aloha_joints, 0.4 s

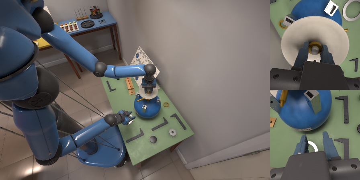R joints -17 -31 106 -1 -29 5, 365 -128 184, 68 21 -70, 24 -97 -5, 36. L joints -29 29 71 0 -100 -86, 541 -43 284, 0 0 -100, -91 42 0, 31. Torso joints 845. Base. Camera 257 -518 1046, 21 56 -80, 92 -40 -4
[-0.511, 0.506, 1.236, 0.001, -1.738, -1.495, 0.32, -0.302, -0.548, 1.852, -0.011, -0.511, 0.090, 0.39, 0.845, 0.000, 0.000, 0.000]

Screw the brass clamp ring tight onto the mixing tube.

[-0.508, 0.507, 1.232, 0.004, -1.738, -2.448, 0.20, -0.305, -0.548, 1.852, -0.016, -0.512, 0.096, 0.39, 0.845, 0.000, 0.000, 0.000]
